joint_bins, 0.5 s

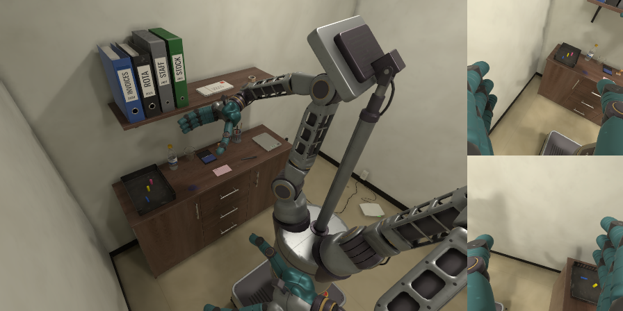R joints 67 -29 -21 125 58 85 -36, 300 -530 603, 92 19 -33, 24 -96 14, 202, tips 0 -119 232, 37 116 235, 0 116 235, -37 116 235. L joints 2 -7 -6 129 57 58 -12, 512 45 527, 30 -87 -39, -89 -40 21, 202, tips 0 120 232, 37 -117 234, 0 -117 234, -37 -117 234. Torso joints 73. Camera 723 282 1263, -46 -61 -65, -81 58 2

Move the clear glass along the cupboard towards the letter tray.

139 141 136 127 115 101 158 221 128 141 127 128 113 127 128 113 128 128 113 128 120 154 141 123 107 93 148 222 128 115 128 128 144 128 128 144 128 128 144 128 128
